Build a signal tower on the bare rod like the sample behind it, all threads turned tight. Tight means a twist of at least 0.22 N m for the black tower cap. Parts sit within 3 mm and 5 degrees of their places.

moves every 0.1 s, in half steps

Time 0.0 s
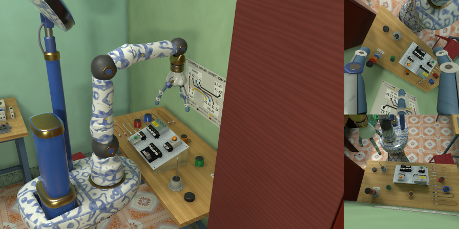C528 R509659578500600500439500579142t500418647i571541647m429541647e441606536

hold
B500503500
B501510500
B502519500
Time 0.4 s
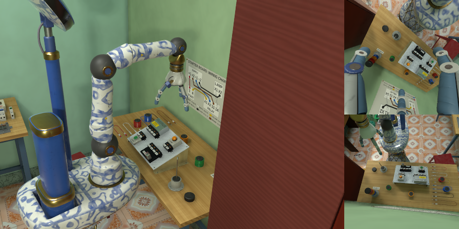C528 R508659580499600500439500579142t500418647i571541647m429541647e440606538

B502528500
B503537500
B504543500
B504547500
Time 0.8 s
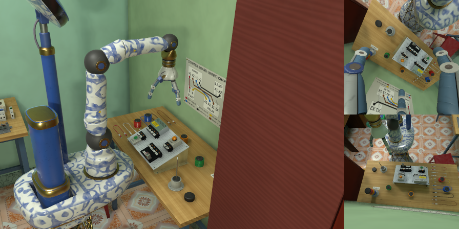C528 R499659594500600500439500579142t500418647i571541647m429541647e431606550

B504549500
B504551499
B504549499
B504545500
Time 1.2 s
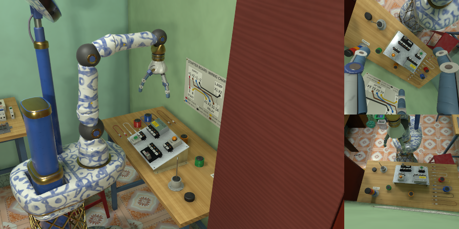C528 R487659612500600500439500579142t500418647i571541647m429541647e419606568

B504540500
B503533500
B502525500
B501517500
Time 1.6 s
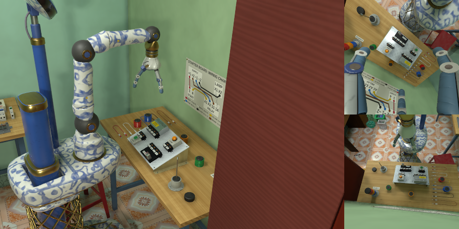C528 R479659623500600500439500579142t500418647i571541647m429541647e411606581

hold
hold
hold
hold
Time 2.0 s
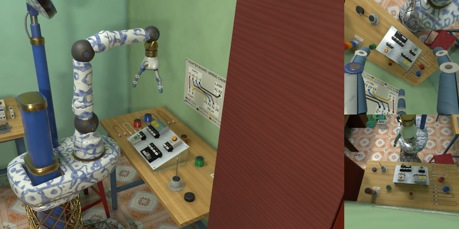C528 R479659624500600500439500579142t500418647i571541647m429541647e410606582

hold
hold
hold
R499512515t500505500i495497500m505497500
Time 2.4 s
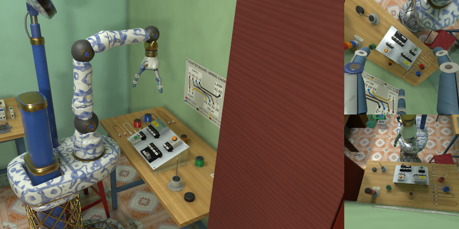C528 R479659624500600500439500579142t500418647i571541647m429541647e410606582

R496528532t500511500i491495500m509495500
R494546553t500511500i490494500m510494500
R493560571t500510499i491495499m509495499
R493568580t500507500i491495500m509495500
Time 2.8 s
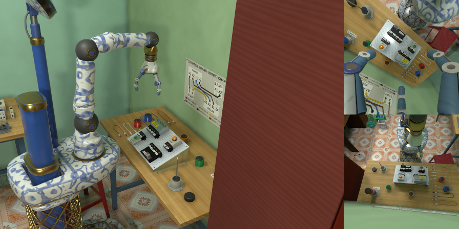C528 R478670637499600499439500579118t500432647i558534647m442534647e414606586

R491570584t500505500i490495500m510495500
R489570583503500499500t500505500i490494500m510494500
R491572584t500506500i490494500m510494500
R491572584t500508500i490494500m510494500
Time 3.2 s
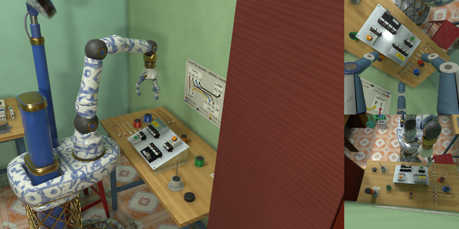C528 R476686655500600499439500579096t500439647i546527647m454527647e421608595

R493572585t500508500i490494500m510494500
R491572584t500509500i496498500m504498500
R491572584t500509500i496497500m504497500
R491572584503500499500t500509500
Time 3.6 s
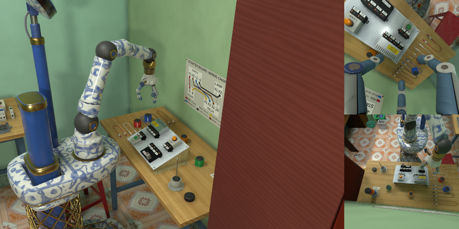C528 R474701673500600499439500579078t500450647i540523647m460523647e430614608

R493572585t500499500i499499500m501499500
R493570585t500505499i490495498m510495498
R493572585t500503500i499500500m501500500
R491572584i496498499m504498499
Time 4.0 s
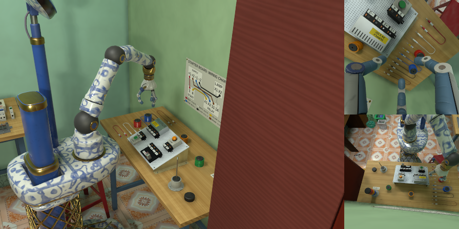C528 R473717691500600500439500579067t500455646i535520646m465520646e436623623

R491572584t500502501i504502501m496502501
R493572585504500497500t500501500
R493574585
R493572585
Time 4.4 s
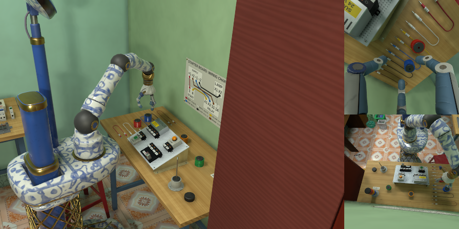C528 R471733710500600500439500579070t500456647i537522647m463522647e440638638

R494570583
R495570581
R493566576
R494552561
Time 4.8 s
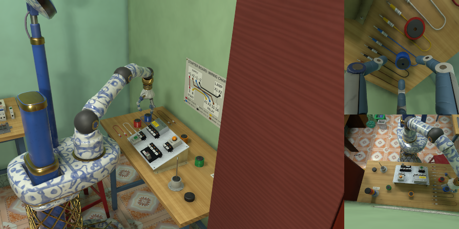C528 R469747726500600500439500579071t500456647i538522647m462522647e441660652

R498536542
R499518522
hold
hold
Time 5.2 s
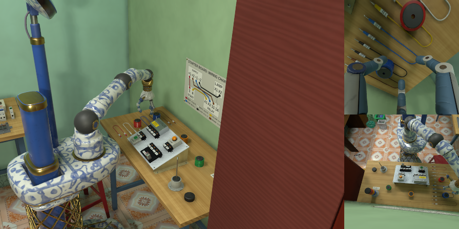C528 R469751731501600501439500579071t500456647i538522647m462522647e440670656

R503498499
hold
hold
R514498503503500499500
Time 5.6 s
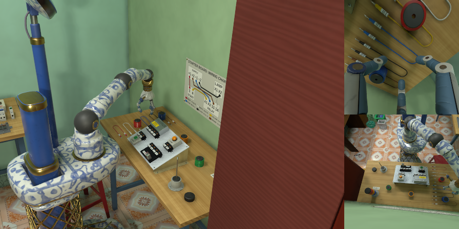C528 R470751731501600501439499579071t500456647i538522647m462522647e440670656

R530496507506500497500
R551492512513500493500
R564490516519500490500
R573490517522500489500
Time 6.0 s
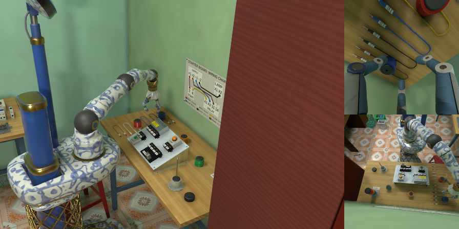C528 R479749733505599510439496579071t500456647i538522647m462522647e444670654

R570490518522500489500
R556492514516500491500
R538494509511500492500
R519498506507500495500
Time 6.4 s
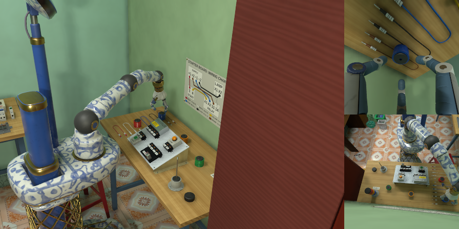C528 R492748736512597522438490578071t500456647i538522647m462522647e448670652

hold
R500500500
hold
R501502498
R500514500
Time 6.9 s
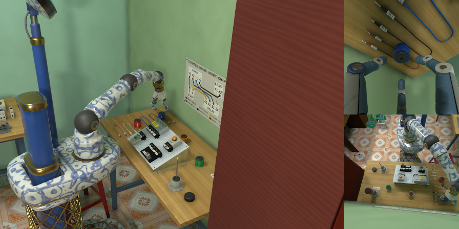C528 R493748737513596523438490578071t500456647i538522647m462522647e448669652

R500530500
R502538501
R502536501
R501534498
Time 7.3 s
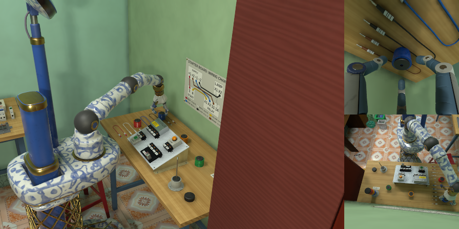C528 R493755737513597523438490578071t500456647i538522647m462522647e449674653

R500526500t500503500i497498500m503498500
R500522500i497498499m503498499
R500518500t500508499i490494498m510494498
R500510500t500501500i499500500m501500500
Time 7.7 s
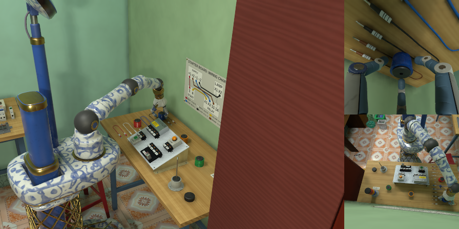C528 R493761737513597523438490578062t500460646i534519646m466519646e449677653

Rt500506499i492496499m508496499
Rt500499501i502502501m498502501
Rt500502500i499499500m501499500
Rt500506501i496497501m504497501
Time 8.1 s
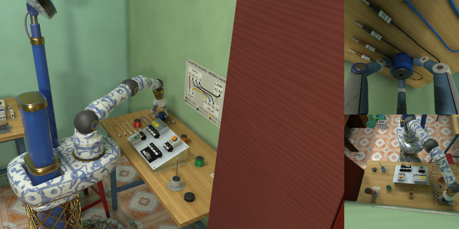C528 R493761737513596523438490578056t500463647i531518646m469518646e449677653

Rt500512500i490494500m510494500
Rt500512500
Rt500503498i495497498m505497498
Rt500509496i487492494m513492494
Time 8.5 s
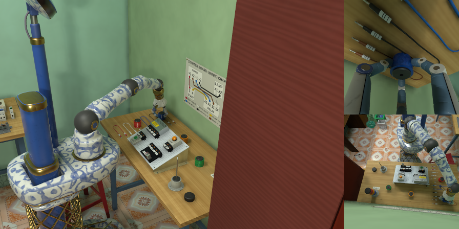C528 R493761737513597523438490578047t500468647i527516647m473516647e449677653

Rt500515493i480487489m521488489
Ri480489491m520489491
Rm518490492
hold
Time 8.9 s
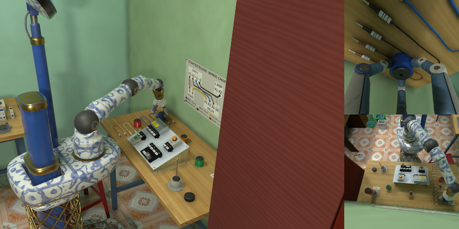C528 R493761737513597523438490578044t500469646i526515646m474515646e449677653

Ri481489491
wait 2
R501480498
R502458496
R502440492
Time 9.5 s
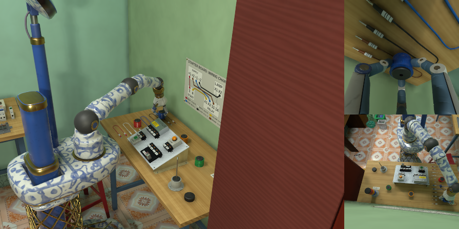C528 R493757736513596523438490578044t500469646i527515646m474515646e449674653

R501432485
R503426477499504502500
R504428468499506502500
R506436460500510500500
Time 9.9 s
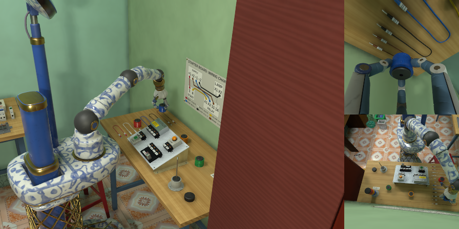C528 R494742732513597523440489579044t500469646i527515646m474515646e449660648

R506442451498514499500
R508450443497514501500
R508458439499514502500
R510468435499514502500
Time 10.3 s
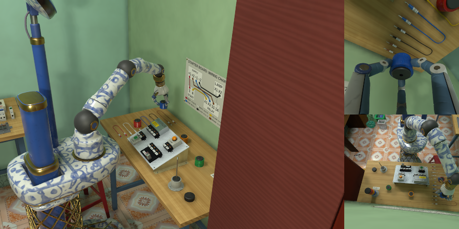C528 R495732721515597521447490584044t500469646i527515646m474515646e447645640

R510472431497514501500
R514474416497518501500
R514474403499520502500i481488491e480440448
R515474397499520502500
